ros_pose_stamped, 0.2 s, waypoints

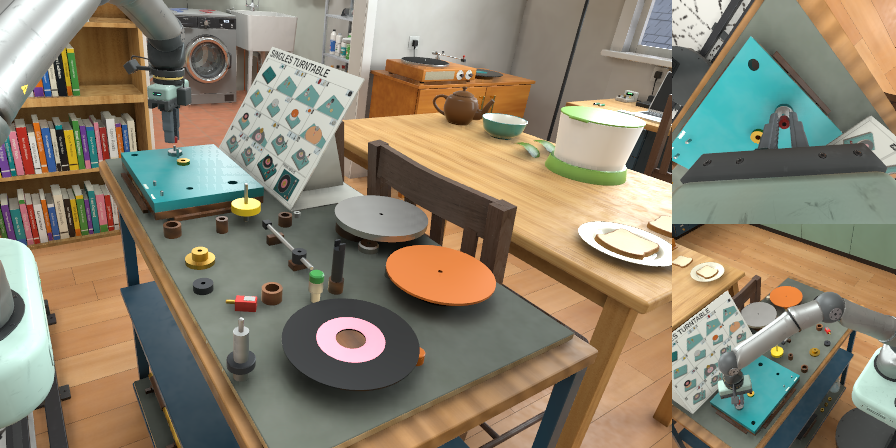R 446 514 895, 0 0 -100, 64 77 0, 15. Base. Camera 155 -609 1249, 51 74 -44, 85 -53 8
pose: {position: {x: 0.4463, y: 0.5138, z: 0.8950}, orientation: {x: -0.343, y: -0.939, z: 0.000, w: 0.002}}
gripper: {position: 0.0146}
base: {forward: 0.0000, left: 0.0000, turn_left: 0.000}

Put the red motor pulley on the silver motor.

pose: {position: {x: 0.4455, y: 0.5133, z: 0.8880}, orientation: {x: -0.342, y: -0.940, z: -0.001, w: 0.001}}
gripper: {position: 0.0000}
base: {forward: 0.0000, left: -0.0001, turn_left: 0.000}
